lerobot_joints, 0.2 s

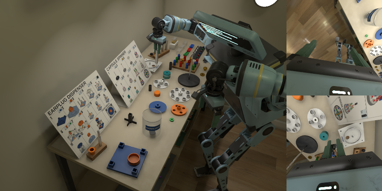R joints 122 94 -82 110 -86 103 -25, 364 -533 208, 0 0 -100, 65 -76 0, 15. L joints 11 134 36 113 134 -85 41, 398 291 356, 0 -1 -100, 0 -100 1, 110. Torso joints 409. Base. Camera 838 929 1048, -19 -75 -63, -97 24 1
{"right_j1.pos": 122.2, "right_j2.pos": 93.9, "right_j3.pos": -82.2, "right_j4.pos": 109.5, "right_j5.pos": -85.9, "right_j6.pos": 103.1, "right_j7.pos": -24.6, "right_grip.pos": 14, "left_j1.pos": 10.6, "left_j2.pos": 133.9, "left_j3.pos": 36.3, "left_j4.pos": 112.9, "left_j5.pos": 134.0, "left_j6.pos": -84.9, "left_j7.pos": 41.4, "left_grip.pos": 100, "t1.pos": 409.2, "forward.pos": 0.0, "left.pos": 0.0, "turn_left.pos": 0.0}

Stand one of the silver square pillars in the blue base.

{"right_j1.pos": 120.9, "right_j2.pos": 89.3, "right_j3.pos": -81.0, "right_j4.pos": 114.0, "right_j5.pos": -84.2, "right_j6.pos": 102.4, "right_j7.pos": -16.8, "right_grip.pos": 7, "left_j1.pos": 10.6, "left_j2.pos": 133.9, "left_j3.pos": 36.3, "left_j4.pos": 112.9, "left_j5.pos": 134.0, "left_j6.pos": -84.9, "left_j7.pos": 41.4, "left_grip.pos": 100, "t1.pos": 409.2, "forward.pos": 0.1, "left.pos": 0.1, "turn_left.pos": 0.0}
